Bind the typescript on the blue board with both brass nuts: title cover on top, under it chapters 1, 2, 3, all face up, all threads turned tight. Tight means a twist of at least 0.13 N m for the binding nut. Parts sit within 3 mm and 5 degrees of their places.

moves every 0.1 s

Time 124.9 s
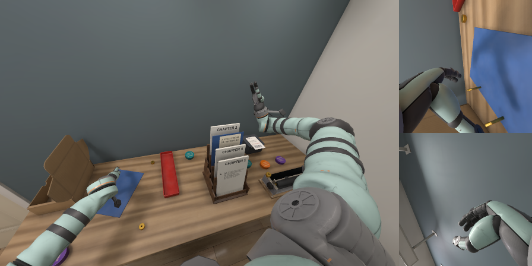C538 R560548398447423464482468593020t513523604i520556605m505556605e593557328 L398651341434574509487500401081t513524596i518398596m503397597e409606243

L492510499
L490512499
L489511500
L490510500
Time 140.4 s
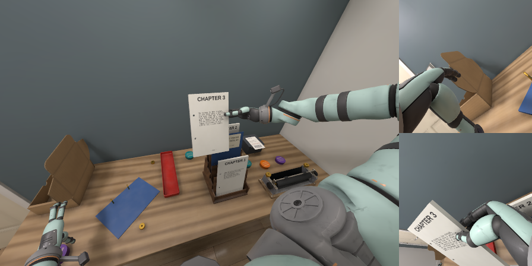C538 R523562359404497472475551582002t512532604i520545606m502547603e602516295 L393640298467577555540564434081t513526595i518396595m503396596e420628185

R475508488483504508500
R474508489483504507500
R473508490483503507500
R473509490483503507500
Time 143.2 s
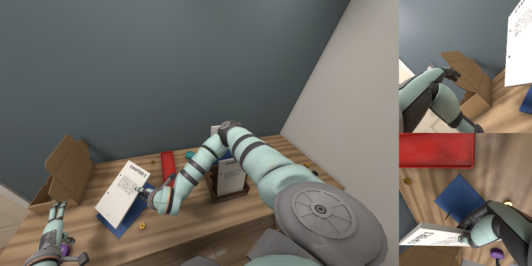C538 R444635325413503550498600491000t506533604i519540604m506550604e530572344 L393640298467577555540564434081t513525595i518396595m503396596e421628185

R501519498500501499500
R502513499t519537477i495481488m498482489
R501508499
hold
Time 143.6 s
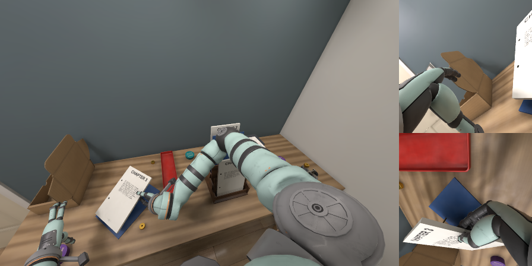C538 R444641325414504550499600490001t507532604i519542605m505550604e528577342 L393640298467577555540564434081t513525595i518396595m503396596e420628185

R501499500
R501498500t518537476i494478487m499482489
hold
hold
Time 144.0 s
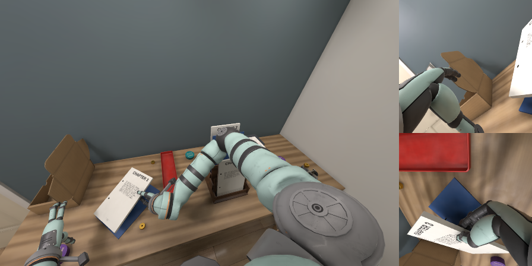C538 R444641325414504550499600490001t510532604i520543605m506549603e528577342 L393640298467577555540564434081t513525595i518396595m503396596e420628185

hold
R501498500
hold
R501499500t517538476i494477486
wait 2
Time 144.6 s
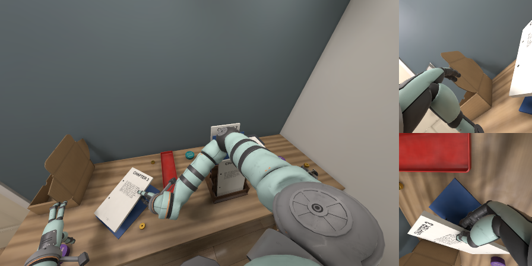C538 R444641326414504550499600490002t510532604i520543605m506549603e529577342 L393640298467577555540564434081t513526595i518396595m503396596e420628185

R501498499
R501499499499500502500
R501501500496501503500
R501503500493502503500
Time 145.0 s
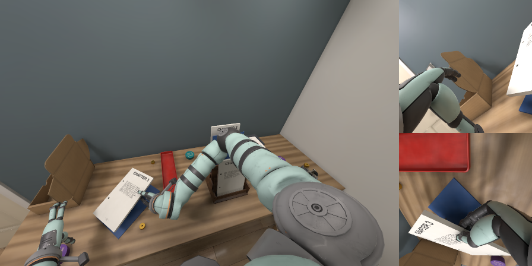C538 R444641326414504550497599488002t510532604i520543605m506548603e530578342 L393640298467577555540564434081t513525595i518396595m503396596e420628185

R500503500492502504500
R500504500491502505500
R500505500490502505500
R501504500491502504500
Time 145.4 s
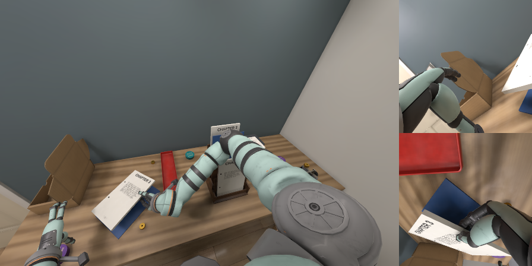C538 R444644326415506553491596474002t510532604i520543605m506548603e533580342 L393640298467577555540564434081t513526595i518396595m503396596e420628185

R500502500493502503500
R500502500495502502500
hold
hold
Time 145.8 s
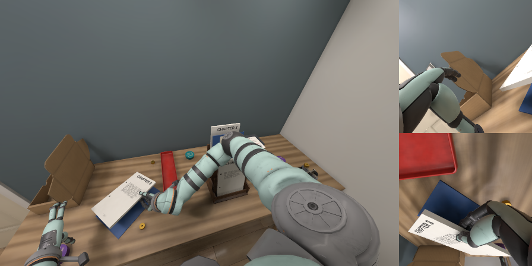C538 R444646326416508554488594467002t510532604i520543605m506548603e534581342 L393640298467577555540564434081t513525595i518396595m503396596e420628185

hold
R501499499501499501500
R501500499502499501500
R501500499502499501500
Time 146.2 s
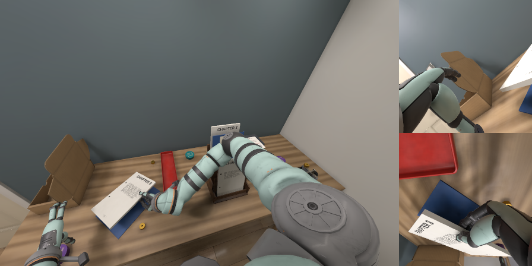C538 R444646326416507554487594468002t510532604i520543605m506548603e534582341 L393640298467577555540564434081t513526595i518396595m503396596e420628185

R500501499502499501500
R500503499502499501500
R501505499
R501505499
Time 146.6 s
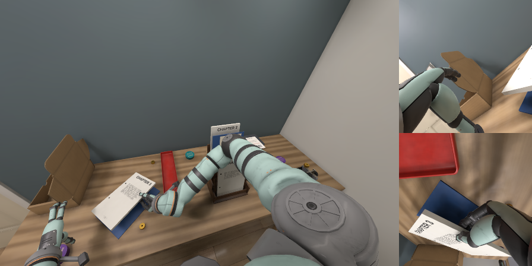C538 R444648326415505553487595471002t510531604i520543605m506548603e534584341 L393640298467577555540564434081t513525595i518396595m503396596e420628185

R501505499500500500500t517538475m498482489
R501504500
R501503500
hold
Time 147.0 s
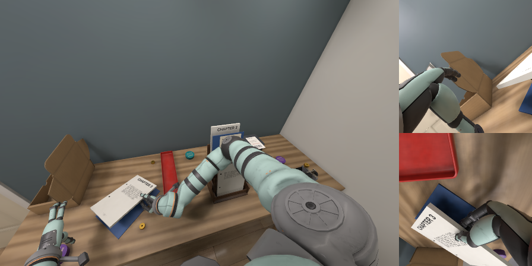C538 R444650326415505553488595471002t513531605i520544606m504546603e534585340 L393640298467577555540564434081t513525595i518396595m503396596e420628185

Rm500486491
hold
hold
R501498499501499499500
